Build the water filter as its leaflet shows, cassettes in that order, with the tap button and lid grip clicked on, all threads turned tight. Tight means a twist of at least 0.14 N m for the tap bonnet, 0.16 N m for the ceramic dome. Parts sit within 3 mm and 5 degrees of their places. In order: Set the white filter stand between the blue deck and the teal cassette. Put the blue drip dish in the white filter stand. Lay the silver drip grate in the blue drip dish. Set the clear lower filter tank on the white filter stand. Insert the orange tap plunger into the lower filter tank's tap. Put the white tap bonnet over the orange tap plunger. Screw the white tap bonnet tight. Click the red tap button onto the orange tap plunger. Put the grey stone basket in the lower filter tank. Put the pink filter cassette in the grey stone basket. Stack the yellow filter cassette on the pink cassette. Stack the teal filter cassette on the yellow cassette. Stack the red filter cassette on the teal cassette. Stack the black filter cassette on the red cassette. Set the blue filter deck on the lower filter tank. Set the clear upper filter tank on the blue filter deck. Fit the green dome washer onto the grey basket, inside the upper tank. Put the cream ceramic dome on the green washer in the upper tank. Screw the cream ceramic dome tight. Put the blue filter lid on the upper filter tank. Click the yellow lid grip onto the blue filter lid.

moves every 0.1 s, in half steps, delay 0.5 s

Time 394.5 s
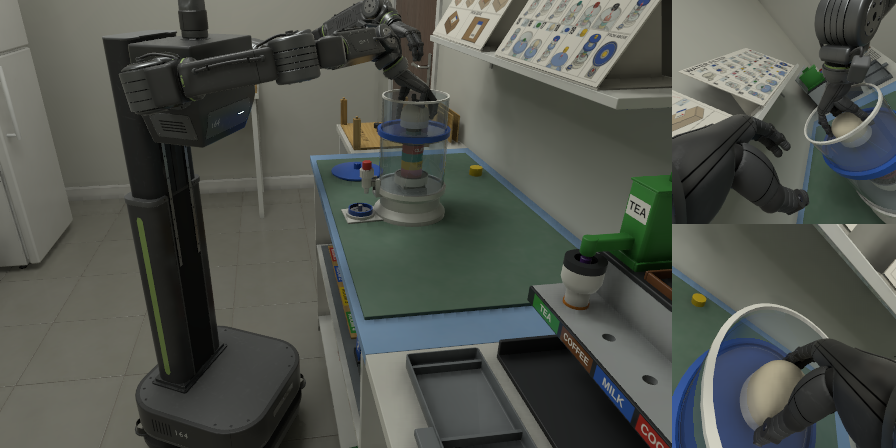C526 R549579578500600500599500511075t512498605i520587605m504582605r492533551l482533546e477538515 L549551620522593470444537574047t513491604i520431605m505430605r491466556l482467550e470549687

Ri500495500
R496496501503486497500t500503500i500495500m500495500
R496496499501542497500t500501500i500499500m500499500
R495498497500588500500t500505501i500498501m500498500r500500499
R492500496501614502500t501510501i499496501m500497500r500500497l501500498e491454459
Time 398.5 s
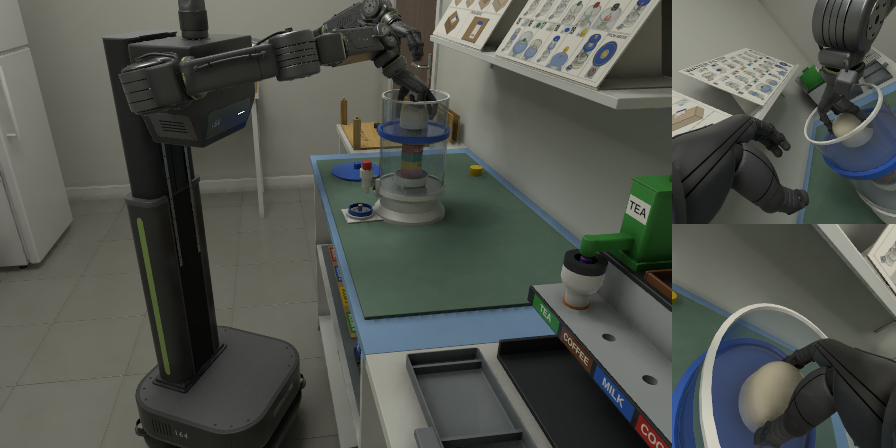C526 R549578578501600501597499476074t511497605i520583606m505584605r492534553l482533548e477535524 L549551620522593470444537574047t513491604i520431605m505430605r491466556l482467550e470549687

R495500497500468500500t501498500m500502500r500500501
R495500497500434500500t501497500i499501500l500500501
R495498497500404500500m500502500e506518433
R497498497500382500500
R497498499499370498500
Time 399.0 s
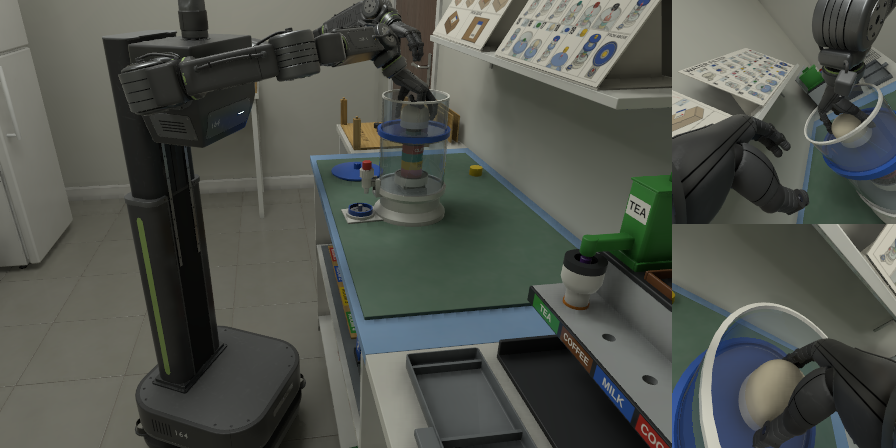C526 R549579578501600501597499474077t511496605i521587605m505584605r492534553l482533548e477535524 L549551620522593470444537574047t513491604i520431605m505430605r491466556l482467550e470550687

R497498499499366498500i501500500e502542472
R497498499501364497500e504534507
R497498499501374497500t500505500m500495500r500500501l500500501e504520539
R498496501503388497500
Rt500505500e501502556
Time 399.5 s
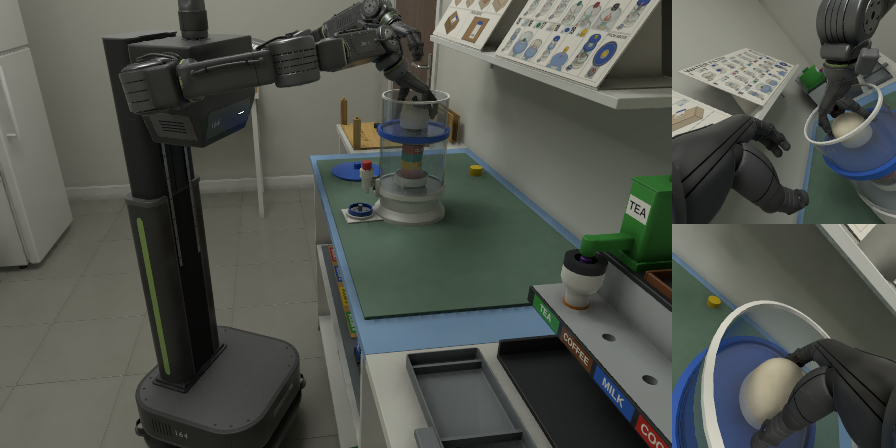C526 R548579578499600500597501526081t512493604i519588605m505586605r492534554l482533549e477539512 L549551620522593470444537574047t513491604i520431605m505430605r491466556l482467550e470550687

R496498499503484497500t500504500m500495500
R495498497501542497500t500501500i500499500m500499500
R494500495500588500500t500506501i499496501m500497500r500500499l501500499
R494500495500614500500t501511501i499494501m500495500r500500498l501500498e490456461
R493500498502626499500t501512501m500494500e494468487
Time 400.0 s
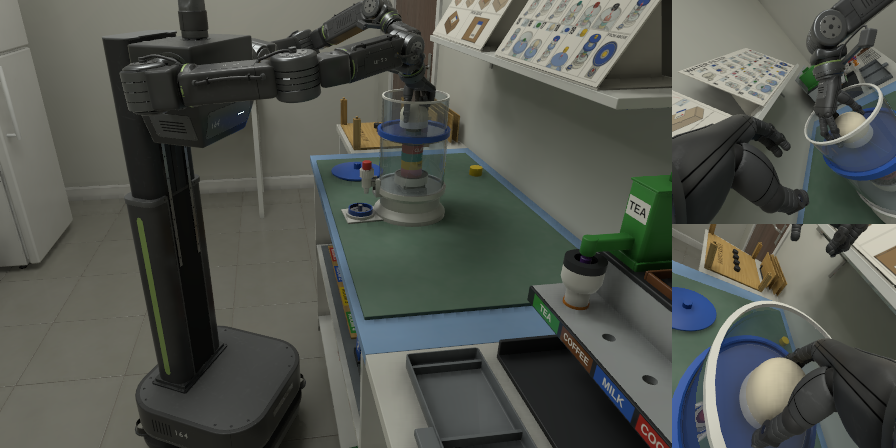C526 R549579578500600499545500589075t513498605i520587605m505582605r492534555l482533550e478543518 L549551620522593470444537574047t513491604i520431605m505430605r491466556l482467550e470550687

R496500499502632499500r500500498l500500498e495482516
R497500499503634497500r500500498l500500498e502494547
R499500498501628497500t500505500i500498500m500497500r500500499l500500499
R499498496501612497500t499500500i500501500m500501500r500500501l500500501
R497498497t500499500
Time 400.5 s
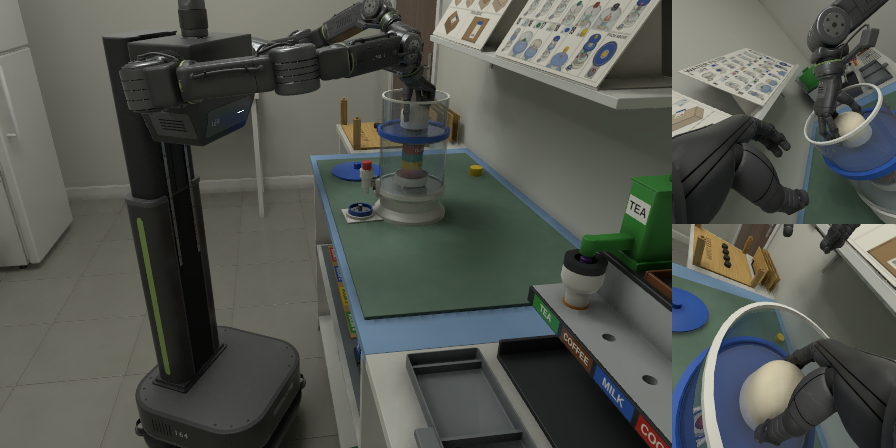C526 R549579578500600499574501567069t512501605i520584606m506580605r492534554l482533549e477537511 L549551620522593470444537574047t513491604i520431605m505430605r491466556l482467550e470550687

R497498497499516496500t500499500i500502499m500502500
R497498497499458498500t500498500m500502500
R496498495499412498500t500497500m500503500
R495498497499386498500e503530434
R495498497499372498500i500502499
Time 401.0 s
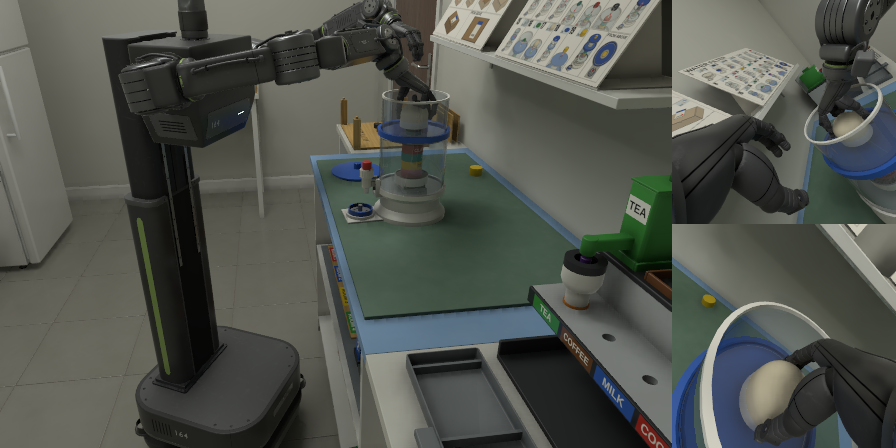C526 R549579578500600501600500491070t512500605i520584606m506581605r492534552l482533548e477535521 L549551621522593470444537574047t513491604i520431605m505430605r491466556l482467550e470550687

R496498499499368498500i500503499e503542476
R496500499499366498500e505534509
R496498499501374497500t501504500i500503499m500495500r500500502l500500502e504522541
R497498499503390497500e505508570
R497496499i501501500m500495500
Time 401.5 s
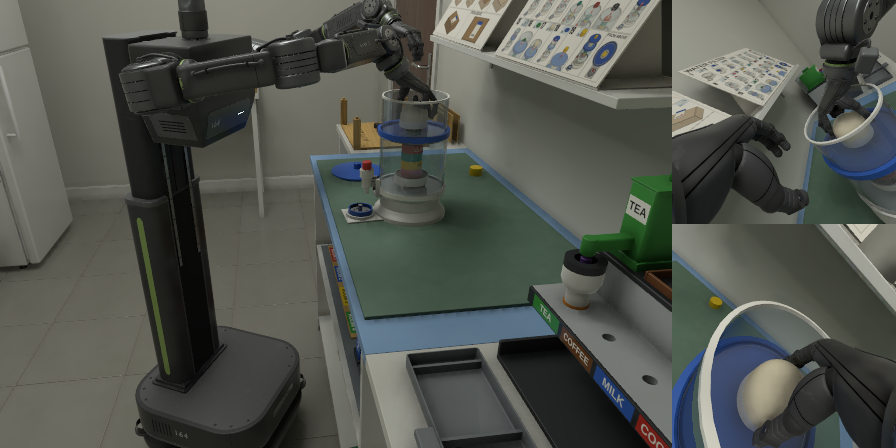C526 R549579578500600500596500527076t512496605i520584606m506584605r492534553l482533548e477539512 L549551620522593470444537574047t513491604i520431605m505430605r491466556l482467550e470550687

R496496499503486497500t500499500i501499500m499500500
R496496499501542497500t500505501i500497501m500498500r500500499l500500499
R495496497500588500500t500510501i500495501m500496500r500500497l500500498
R495500497500614500500t500513501i500494502m500493500l501500498e491456463
R493500498502626499500l501500498e497468490
